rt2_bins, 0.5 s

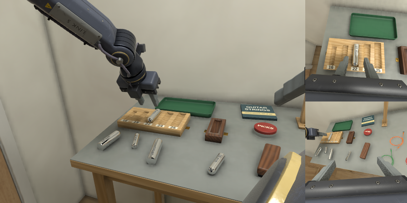R 393 -251 218, 65 38 -66, 27 -92 -27, 110. L 618 136 95, 54 -1 -84, -1 -100 1, 40. Camera 24 -150 366, 84 38 -38, 39 -92 -7

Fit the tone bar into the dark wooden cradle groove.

0 128 128 128 128 128 128 0 131 127 124 128 128 130 163
